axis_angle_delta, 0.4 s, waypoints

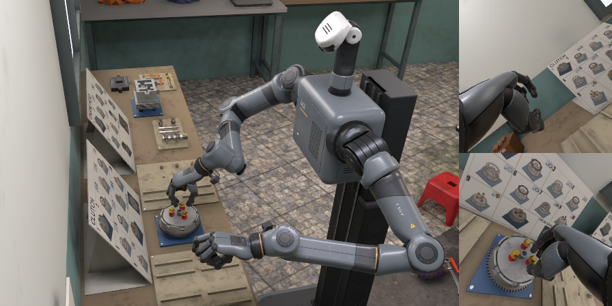R 514 -64 92, 5 0 -100, 96 -28 5, 23, tips 17 27 123, 25 67 125, 6 66 125, -13 40 66. L 529 307 198, 64 -12 -75, -74 14 -66, 13, tips 17 -26 108, 26 -67 110, 6 -44 75, -13 -40 67. Base. Camera 731 1221 1154, -23 -80 -55, -97 25 4

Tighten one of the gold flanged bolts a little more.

right position: 0.0 0.0 0.7; gripper: 2.3; thumb: 0.0 -0.1 0.0; index: 0.0 0.0 0.0; middle: 0.0 0.0 0.0; ring: 0.0 0.0 0.0
left thumb: 0.0 0.0 0.0; index: 0.0 0.0 0.0; middle: 0.0 0.0 0.0; ring: 0.0 0.0 -0.1
base: 0.0 0.0 0.0
